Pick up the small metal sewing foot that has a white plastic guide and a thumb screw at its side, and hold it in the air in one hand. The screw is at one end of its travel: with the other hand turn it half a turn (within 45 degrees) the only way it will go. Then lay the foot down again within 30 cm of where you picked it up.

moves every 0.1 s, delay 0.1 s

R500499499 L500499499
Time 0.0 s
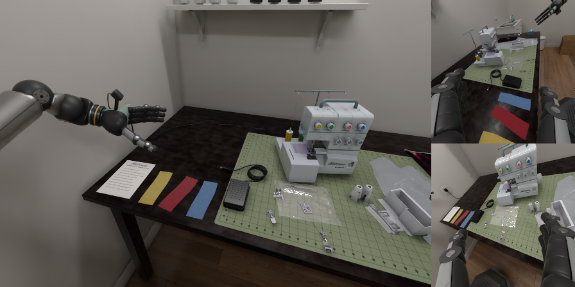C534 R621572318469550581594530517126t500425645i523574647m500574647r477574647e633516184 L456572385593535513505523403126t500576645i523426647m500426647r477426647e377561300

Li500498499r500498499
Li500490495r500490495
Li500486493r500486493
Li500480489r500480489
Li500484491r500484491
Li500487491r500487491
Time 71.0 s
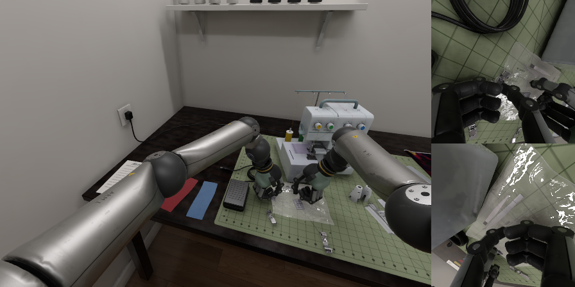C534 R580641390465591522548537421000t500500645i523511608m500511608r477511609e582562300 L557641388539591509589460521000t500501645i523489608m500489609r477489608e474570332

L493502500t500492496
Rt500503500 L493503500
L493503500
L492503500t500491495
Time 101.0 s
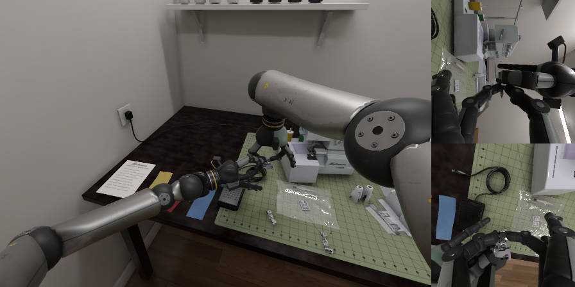C534 R546601386507599515600492503011t500484629i523579645m500513631r477577645e553527298 L536601379592493538497401489003t500512645i523408638m500491647r477407637e407604308

hold
hold
hold
Lt500498500m500503499r500497498
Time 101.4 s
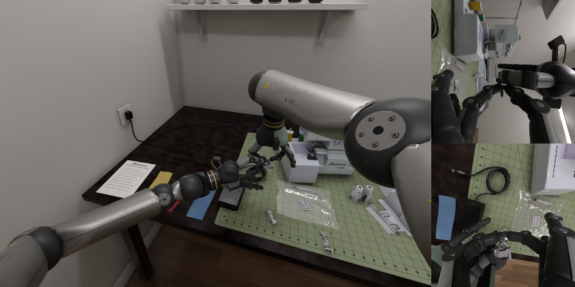C534 R546601386507599514600492503011t500484629i523579645m500513632r477577645e553527298 L537601379592493538497401489002t500512645i523412639m500492647r477410639e407604308

Lt500501500m500500501r500499500
Lm500499500
Lm500499500
Lt500501499m500498499r500501500
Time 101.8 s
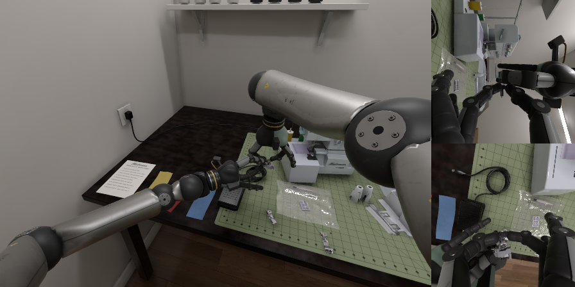C534 R546601386507599515600492503011t500485629i523579645m500514632r477577645e553527298 L537601379592493538497401489005t500513645i523412639m500491647r477410639e407604308

Lt500501500r500499500
Rm500480487 L501499499t500505500i500499499m500494500
Lt500506500i500493496m500494500r500493495
Li500492495m500496500r500491493
Lt500502500i500492495r500491493
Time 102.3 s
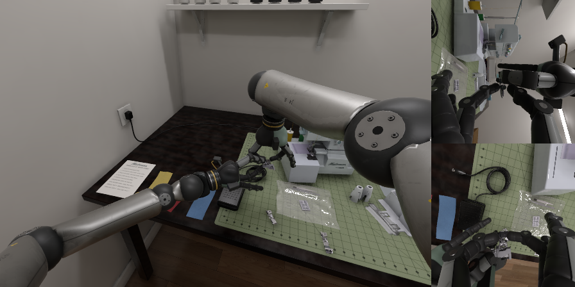C534 R546601386507599515600492503011t500485629i523579645m500514632r477577645e553527298 L537601379592493538497401490014t500517645i523408637m500486647r477407637e407604308

L501498499500500502500t500499500i500492494r500493494
L501498499500500505500i500493495r500496496
L501498499500499507500
L501499498500499508500r500498498
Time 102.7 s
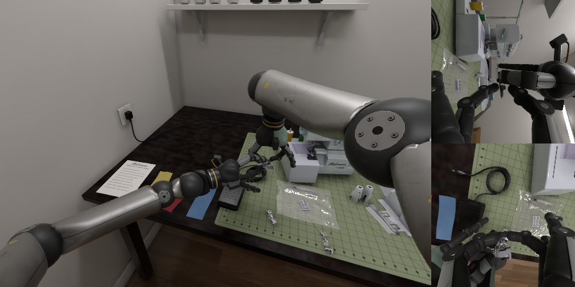C534 R546601386507599514600492503011t500485629i523579645m500514632r477577645e553527298 L537601379592498538502401490015t500518645i523399630m500485647r477399631e407603309

L500498499500499506500
L500498499500500503500
hold
hold
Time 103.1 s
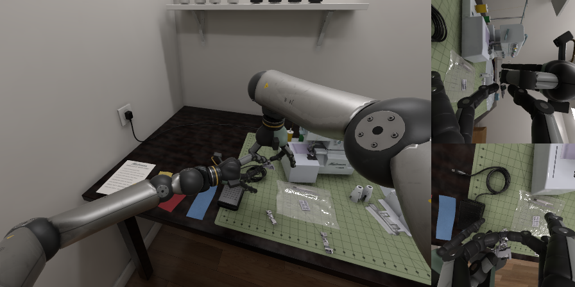C534 R546601386507599514600492503011t500485629i523579645m500514632r477577645e553527298 L537601379592504539509401490014t500517645i523398629m500485647r477398629e406600311

hold
L501498498500499505500
L501497498500498509500
L500497498500499507500
hold
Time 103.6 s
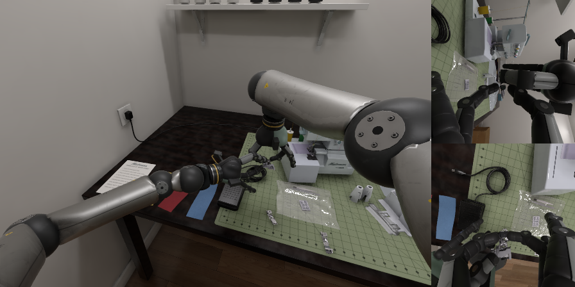C534 R546601386507599514600492503011t500485629i523579645m500514632r477577645e553527298 L537600379591510540515402490014t500517645i523398629m500485647r477397629e406598312

L500499499
hold
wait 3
L501498500
hold
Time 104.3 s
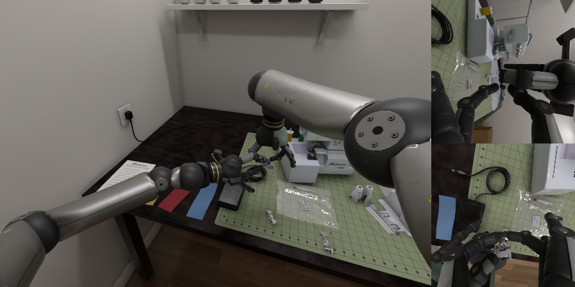C534 R546601386507599514600492503011t500485629i523579645m500514632r477577645e553527298 L537600379591512540518402491014t500517645i523398629m500485647r477397629e405597312

hold
Lt500499500m500502500
Lt500495500m500505500
Rt500511493m500480486 Lm500505500
Lm500506500
Lt500495500m500506500
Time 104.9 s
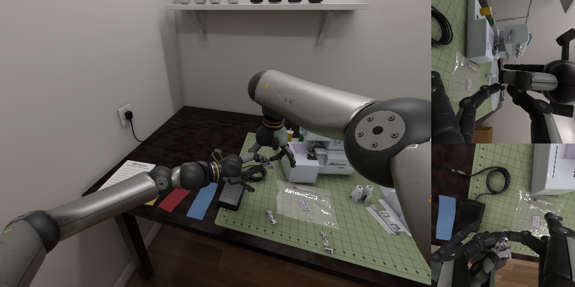C534 R546601386507599514600492503011t500485629i523579645m500513632r477577645e553527298 L537600379591512540518402491008t500514645i523398629m500488647r477397629e406597313

Lt500495500m500501499
Lt500499500m500503499
Lt500497498i500502502m500508496r500503503
Lt500498498i500504504r500505504
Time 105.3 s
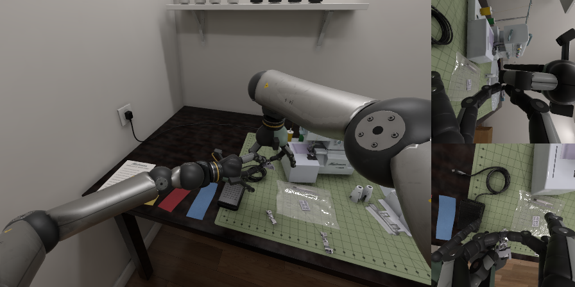C534 R546601386507599514600492503011t500484629i523579645m500513632r477577645e553527298 L537600379591512540518402491005t500511645i523398629m500489647r477397629e406597313

Lt500496498i500505505m500509497r500506505
Li500505504r500506505
Li500504503m500507498r500506505
Lr500507505
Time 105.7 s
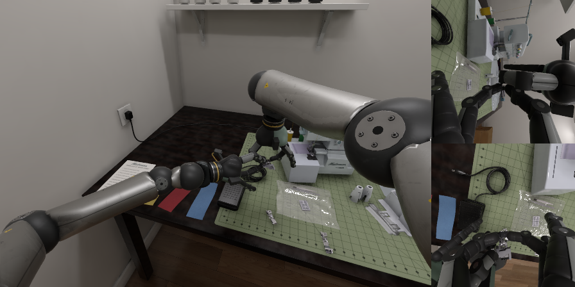C534 R546601386507599514600492503011t500484629i523579645m500513632r477577645e553527298 L537600379591512540518402491003t500512645i523403634m500491647r477403634e406597313

L501499499501500500500
L501499499504500500500
L501499499508500500500i500497498r500503501
L500500498512500500500
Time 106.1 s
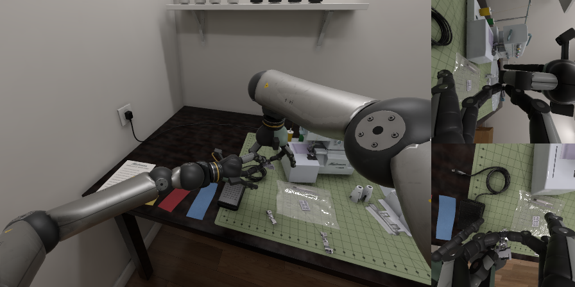C534 R546601386507599514600492503011t500484629i523579645m500513632r477577645e553527298 L537600380591511540518402488003t500512645i523408638m500491647r477410638e406597312

L500500498515500500500
L501500499516500501500
L501500499516500501500
L501500499513500500500
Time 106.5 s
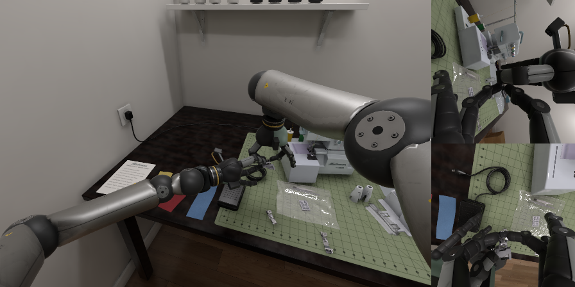C534 R546601386507599514600492503011t500484629i523579645m500513632r477577645e553527298 L537600380591504542519407468003t500512645i523405636m500491647r477412639e405599311

L501500498508500500500
L501499498504500500500
hold
hold
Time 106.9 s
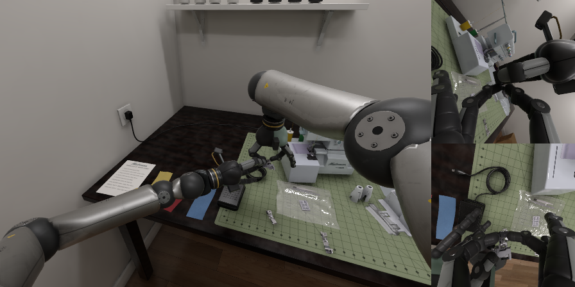C534 R546601386507599514600492503011t500484629i523579645m500513632r477577645e553527298 L537600379591499542519412456003t500512645i523405636m500491647r477412639e406600310

L501499499506500500500
Rt500511494m500479485 L501499500512500500500
L500499500515500500500
L500499499515500500500
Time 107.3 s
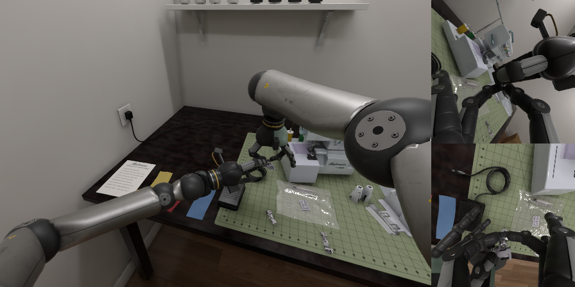C534 R546601386507599515600492503011t500484629i523579645m500513632r477577645e553527298 L537600380591496541519417448003t500512645i523405636m500491647r477412639e406601310

L501500499513500500500
L501499499510500500500t500497499r500499500
L501499499505500500500
L501499499502500500500t500498499m500505498
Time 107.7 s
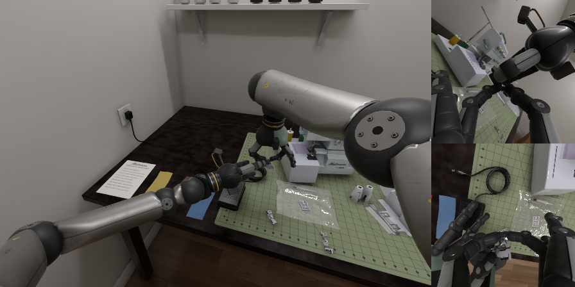C534 R546601386507599514600492503011t500484630i523579645m500513632r477577645e553527298 L537600380591488540520428433003t500512645i523405636m500491647r477411639e407602310

Lt500499500m500502500r500501500
Lt500501500m500499500
hold
Lt500501500m500499500
Lt500501500m500498500
Lt500504500m500496500
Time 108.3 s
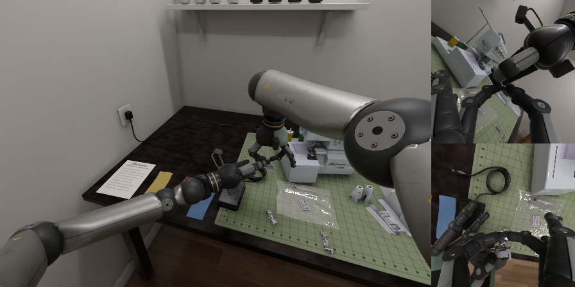C534 R546601386507599514600493503011t500484630i523579645m500513632r477577645e553527298 L537600380591488539520429432006t500513645i523405636m500490647r477412639e407602310

Lt500505500i500497498m500492500r500495497
Lt500504500i500495496m500492500r500493496
Lt500502500m500493500r500492495
L500498499499500500500i500496496m500494500r500493495
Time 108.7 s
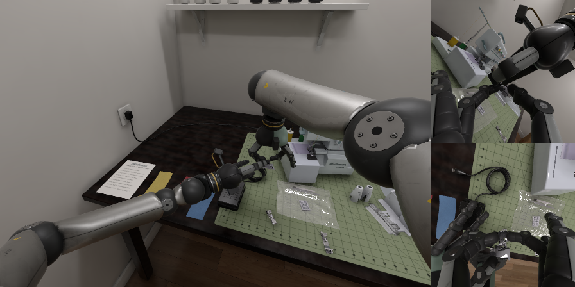C534 R546601386507599514600492503011t500484630i523579645m500513631r477577645e553527298 L537600379591488539520429432013t500517645i523403634m500486646r477407636e407602310

L500498499493500500500i500496496r500493495
L499499499487499500500i500496497m500495501
Rt500512492m500481487 L499499499484499500500i500497498m500496502r500496497
L500498499483500500500i500496496r500498498
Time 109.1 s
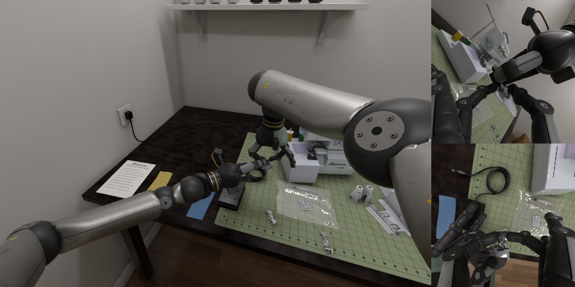C534 R546601386507599514600492503011t500483631i523579645m500512631r477577645e553527298 L537600380591493541520421442018t500517645i523401632m500482646r477399631e406601310

L501498498482500500500i500498498m500503500
L501498498482500500500i500497497
L501498499482500500500i500497498m500504499
L501498499482500499500
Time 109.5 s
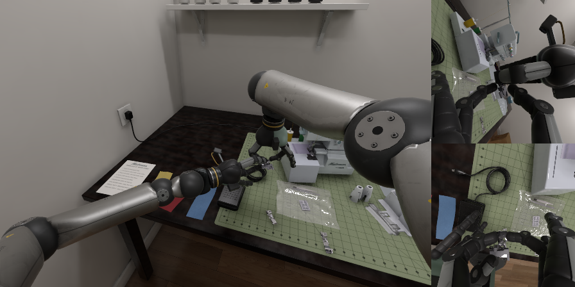C534 R546601386507599514600492503011t500483631i523579645m500512631r477577645e553527298 L537600380591503542519408466017t500517645i523400632m500483647r477398629e405599310

L501498499483500499500i500497497
L502498499485500500500i500498498m500501500
Rt500513491m500482488 L502498499490500501500
L501499498495500500500
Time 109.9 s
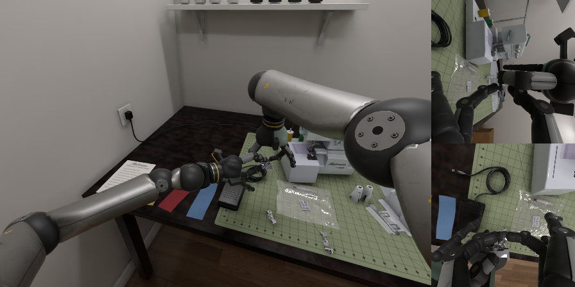C534 R546601386507599514600492503011t500483631i523579645m500512631r477577645e553527298 L537600380591512541517402490016t500517645i523398629m500484646r477398629e406597312

hold
hold
hold
L500500500501501496500
L499502500501502492500
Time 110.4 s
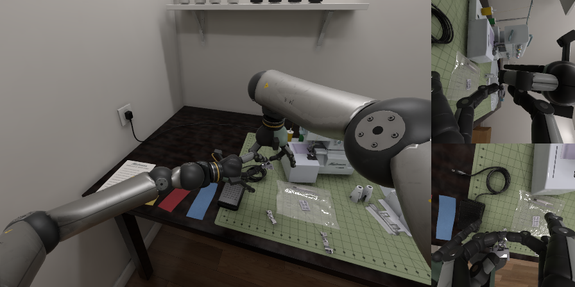C534 R546601386507599514600492503011t500483631i523579645m500512631r477577645e553527298 L537600379591513540517402492015t500517645i523397629m500484646r477398629e406597312

L498503499501502490500
L499502499501502490500
L500502499501501493500
L500501499500500496500
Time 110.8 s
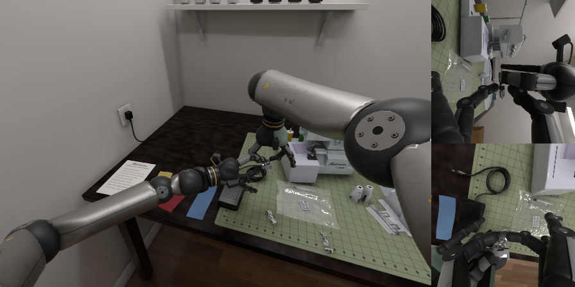C534 R546601386507599514600492503011t500483631i523579645m500512631r477577645e553527298 L536601380593500538504401490015t500517645i523397629m500484646r477398629e406601310

Rt500513490m500482489 L500499499
hold
hold
L501499498501500501500
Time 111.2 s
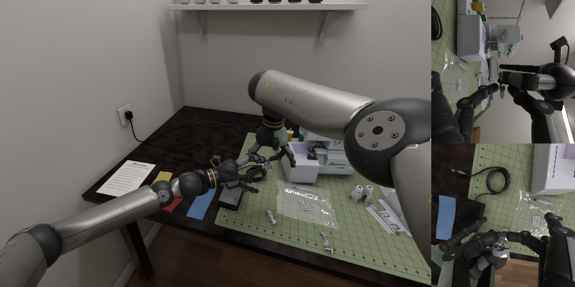C534 R546601386507599514600492503011t500484631i523579645m500512631r477577645e553527298 L536601380593496538500400490015t500517645i523397629m500484646r477398629e407603309

Lt500498500m500501500
L500499498t500495500m500505500
hold
Lt500495500m500505500
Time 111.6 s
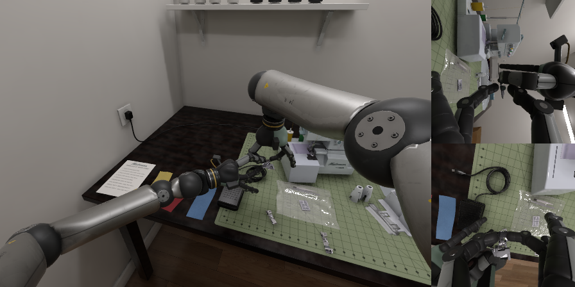C534 R546601386507599514600492503011t500484630i523579645m500513631r477577645e553527298 L536601380593497538501401490013t500516645i523397629m500485646r477398629e406603309

Lt500495500m500505500
Lt500499500m500505500
Lm500505500
Lt500497498i500501501m500504498r500501501
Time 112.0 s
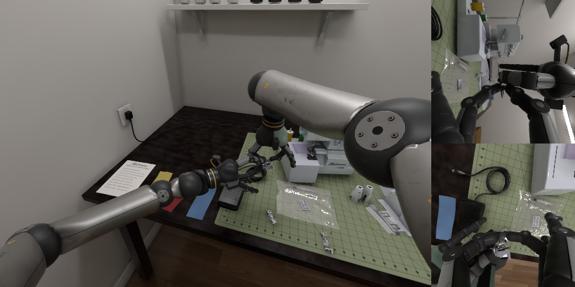C534 R546601386507599515600492503011t500484630i523579645m500513631r477577645e553527298 L536601380593497538501401490004t500512645i523397629m500490647r477398629e406603309

Lt500495498i500505504r500504503
L501499499t500493498i500506505m500504498r500505504
Li500506505r500505504
Lt500495499i500506505r500504503
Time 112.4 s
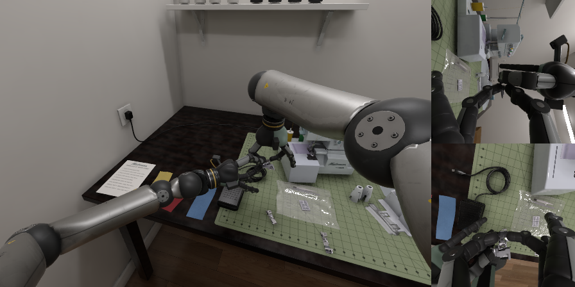C534 R546601386507599515600492503011t500484630i523579645m500513632r477577645e553527298 L536601380593497538501401490002t500512645i523401632m500492646r477401631e406603309

Li500506504m500505498r500504503
Lt500497499i500503502m500504498r500502502
Lt500499499i500499499m500501499r500499500
Lt500501500i500496497m500499500r500498498
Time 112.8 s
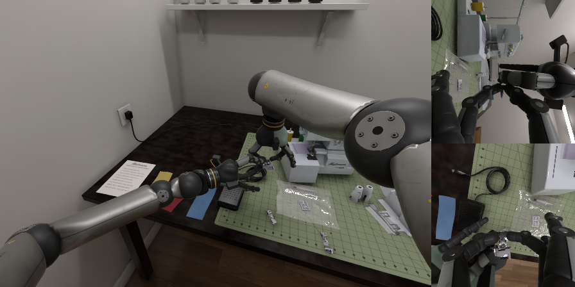C534 R546601386507599515600492503011t500484630i523579645m500513632r477577645e553527298 L536601380593497538501401490002t500511645i523408637m500491647r477405635e406603309

hold
Lt500501500m500499500
Lt500501500m500498500
Lt500503499m500496500
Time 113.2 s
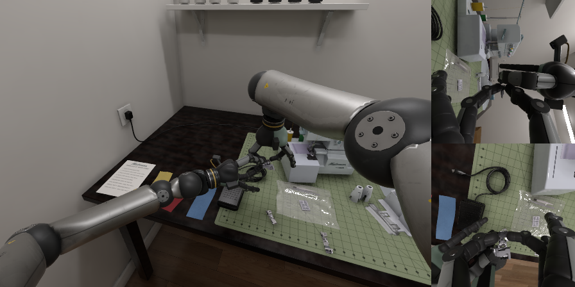C534 R546601386507599515600492503011t500484630i523579645m500513632r477577645e553527298 L536601380593497538501401490005t500513645i523404634m500490647r477403633e406603309

Lt500506499i500497498m500494500r500498499
Lt500506499i500496497r500497499
Lt500504500i500495496m500497500r500496497
Lt500501500r500497498
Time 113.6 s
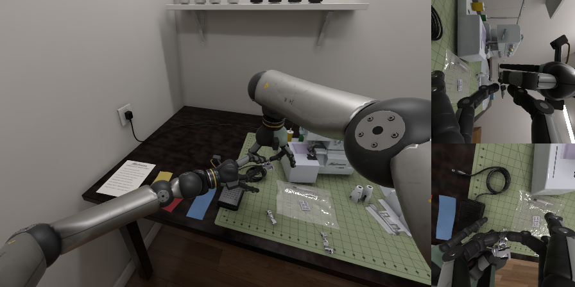C534 R546601386507599514600492503011t500484630i523579645m500513632r477577645e553527298 L536601380593497538501401490015t500517645i523401632m500485646r477400631e406603309

L501498498501500503500
L502497498501499506500i500498498
L502497498501498507500
L502498498500498505500i500499499
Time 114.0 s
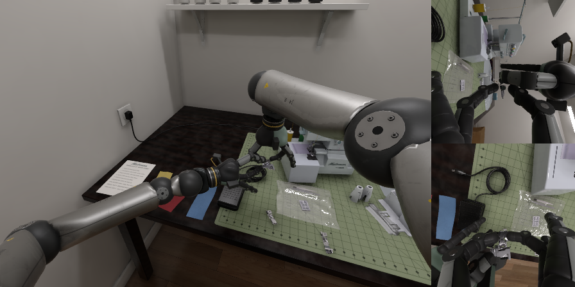C534 R546601386507599514600492503011t500484630i523579645m500513632r477577645e553527298 L537601380592502539507401489016t500518645i523398630m500484647r477398629e406601310

L501498498500499503500
hold
hold
hold
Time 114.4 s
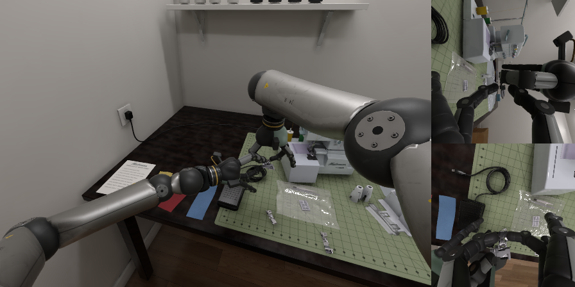C534 R546601386507599514600492503011t500484630i523579645m500513632r477577645e553527298 L537601379592505540511401489016t500518645i523397629m500484647r477398630e406600310

L501499499
L502499499t500499500m500502500
Lt500496500m500505500
hold
Lt500496500m500505500
Lt500496500m500505500
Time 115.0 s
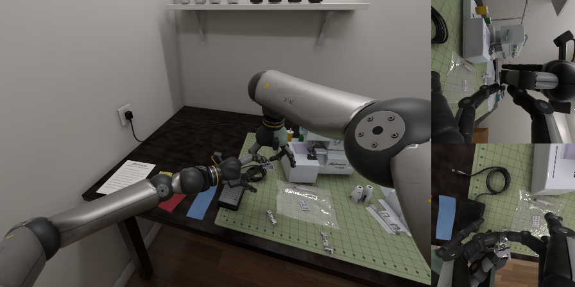C534 R546601386507599514600492503011t500484630i523579645m500513632r477577645e553527298 L537601379592505540510401489010t500516645i523397629m500488647r477398630e406600311

Lt500496500m500505500
Lt500496501m500500499
Lt500498499i500501501m500504498
Li500504504m500506497r500503502
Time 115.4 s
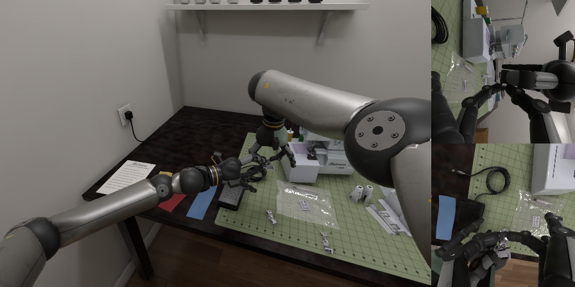C534 R546601386507599514600492503011t500484630i523579645m500513632r477577645e553527298 L537601379592505540510401489005t500513645i523397629m500490647r477398630e406600311

Lt500497498i500506505m500508497r500504504
Li500506505m500507498r500504504
Lr500506505
Li500505503r500504503
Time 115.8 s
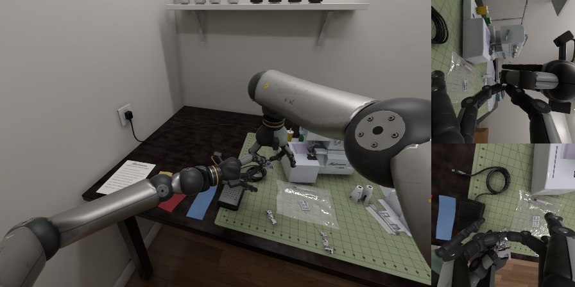C534 R546601386507599514600492503011t500484630i523579645m500513632r477577645e553527298 L537601379592505540510401489004t500513645i523403634m500491646r477401632e406600311

L501499499501500500500
L501499499504500500500i500505503r500498499
L501499498508500500500
L501499498513499500500
